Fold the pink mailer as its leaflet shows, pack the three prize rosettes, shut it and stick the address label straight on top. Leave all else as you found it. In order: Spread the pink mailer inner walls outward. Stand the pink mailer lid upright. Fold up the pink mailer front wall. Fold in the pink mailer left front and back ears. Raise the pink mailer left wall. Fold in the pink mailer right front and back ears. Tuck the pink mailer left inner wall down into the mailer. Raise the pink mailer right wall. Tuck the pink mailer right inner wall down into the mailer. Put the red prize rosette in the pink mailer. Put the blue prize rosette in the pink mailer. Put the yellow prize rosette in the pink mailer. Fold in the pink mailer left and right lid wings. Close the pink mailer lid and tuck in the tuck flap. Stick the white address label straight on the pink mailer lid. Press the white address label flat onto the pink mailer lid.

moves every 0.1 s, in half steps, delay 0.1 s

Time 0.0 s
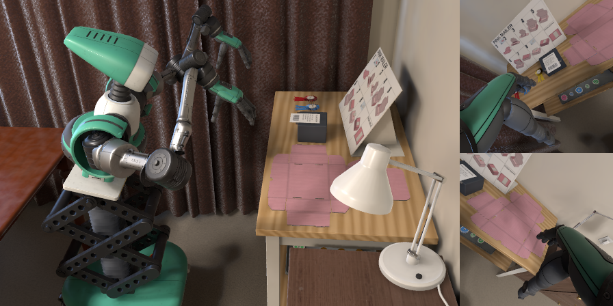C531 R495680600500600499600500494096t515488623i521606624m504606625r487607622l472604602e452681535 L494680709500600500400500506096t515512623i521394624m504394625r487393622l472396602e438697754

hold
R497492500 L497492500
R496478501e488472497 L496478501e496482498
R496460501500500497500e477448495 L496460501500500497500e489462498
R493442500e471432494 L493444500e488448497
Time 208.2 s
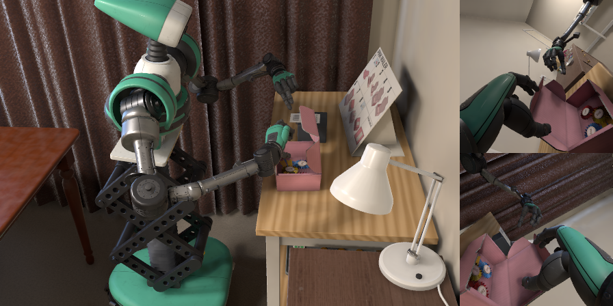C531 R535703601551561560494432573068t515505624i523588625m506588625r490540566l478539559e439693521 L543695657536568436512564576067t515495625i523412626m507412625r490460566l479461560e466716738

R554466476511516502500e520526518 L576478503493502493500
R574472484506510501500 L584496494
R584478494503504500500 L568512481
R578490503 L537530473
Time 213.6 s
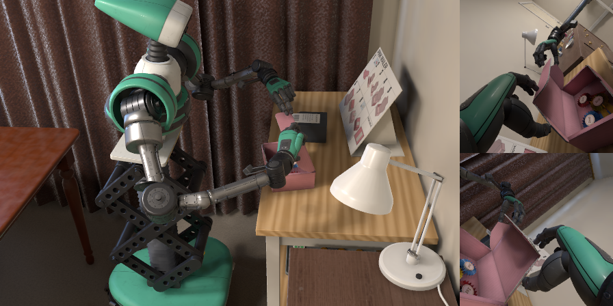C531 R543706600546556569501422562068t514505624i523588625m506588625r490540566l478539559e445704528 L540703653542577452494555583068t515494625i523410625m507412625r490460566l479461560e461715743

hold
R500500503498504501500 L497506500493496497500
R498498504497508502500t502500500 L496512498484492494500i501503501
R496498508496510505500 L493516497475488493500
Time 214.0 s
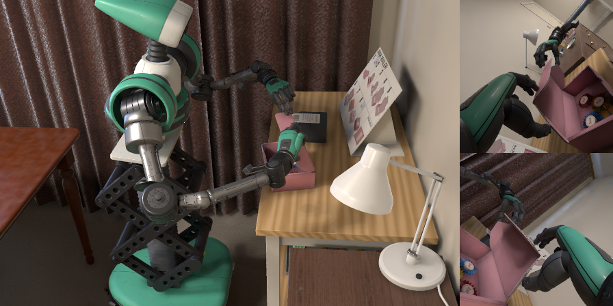C531 R544706601547556568503422563068t514505624i523588625m506588625r490540566l478539559e444704528 L540704653543575450493558581068t515495625i524411625m507412625r490460566l479461560e460715742

R494496509496512505500 L494518495471484491500i501504501
R495496511498514504500t502502501 L494518495467482489500t501499500
R494496512500512503500 L493518493466480487500
R497498512500510503500t502504501 L494520492466480487500i500503500
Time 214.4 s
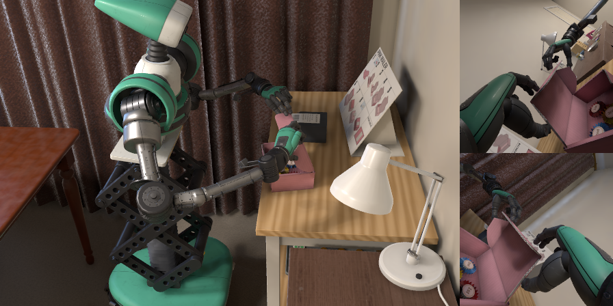C531 R543705602551559562511424564071t515503624i523588625m506588625r490540566l478539559e442701526 L539705652554560441489574566068t514495624i524412626m507412625r490460566l479461560e447722737

R498498514500508503500 L496520491468480486500
R499500513500508500500t502505500 L496520491470480485500
R498500514500506500500 L497518490470478485500i500504500
R500500514t501505500 L498516487470478482500e440516395
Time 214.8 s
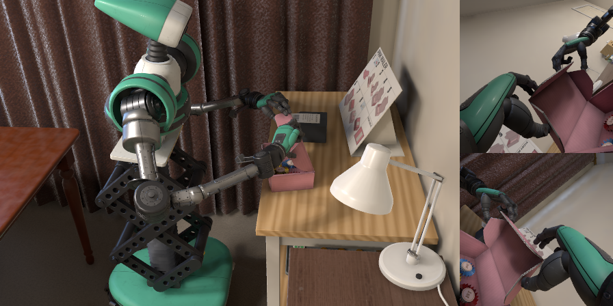C531 R542705605553560559515424563069t516505625i523588625m506588625r490540566l478539559e440700525 L538707651567540438490588546067t514494624i524411626m507412625r490460566l479461560e431729723

R502498513498500501500 L500516486472478481500t503501500e452508402
R504498512498498501500 L501516487473478480500i500505500e461502405
R504500512498496501500 L502516489473480480500e473500407
R503498510498496501500 L502512489476482483500e483496424
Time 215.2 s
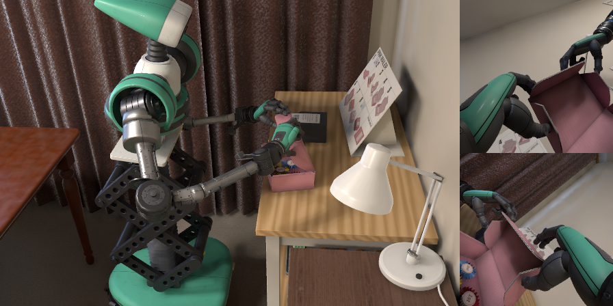C531 R542705607553561559516425564068t516506625i523588625m506588625r490540566l478539559e441699525 L538709649580519444496596527068t514494624i524411625m507412625r490460566l479461560e421731703

R503498508t500503500 L503510490481486487500e492496444
R501498504499498498500 L503508493490490493500e498498470
Li500506500m499500500
hold
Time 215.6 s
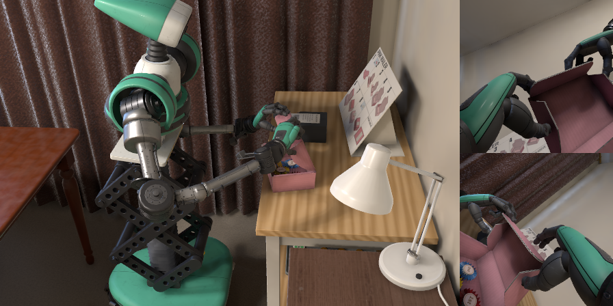C531 R543705608552562559514426565068t515505624i523588625m506588625r490540566l478539559e443699525 L539709648586506450503599516069t515495624i524411625m507411625r490460566l479461560e418730691

R501500502
Lm500501500
R501500502501496504500 L502502499t502500500
R501498502498490511500 Lm500502500e503500510
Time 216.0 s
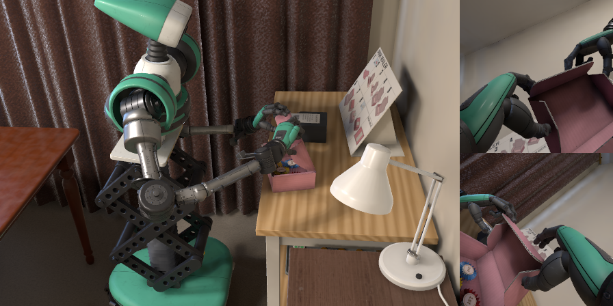C531 R543705608552562559514426566068t515505624i523588625m506588625r490540566l478539559e443700525 L539709648586506450502599516069t515495624i524411625m506411625r490460566l479461560e418730691

R504498502497482517500
R507500503495476521500 L502502499i499506500
R507502503493472525500
R507500503494470526500t501502500e559484514 L502502499501502502500e504504517
